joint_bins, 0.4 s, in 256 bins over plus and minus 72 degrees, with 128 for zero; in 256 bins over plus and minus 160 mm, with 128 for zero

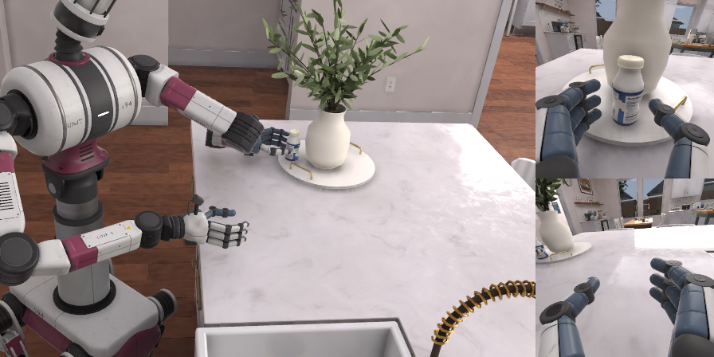R joints 53 28 98 106 159 -17 167, 526 127 100, 51 86 -9, 86 -51 -2, 69, tips 0 -44 145, 23 43 147, 0 42 146, -23 43 147. L joints 77 11 -43 124 26 105 152, 316 641 64, 75 66 -9, 66 -75 0, 65, tips 0 43 145, 23 -40 147, 0 -41 146, -23 -40 146. Torso joints 270. Camera 1357 -950 1032, -49 71 -50, 79 60 8

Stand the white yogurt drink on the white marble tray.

128 128 128 128 128 128 128 141 128 128 128 128 128 128 128 128 128 128 128 128 121 125 131 145 139 144 141 133 128 128 128 128 128 128 128 128 128 128 128 128 128
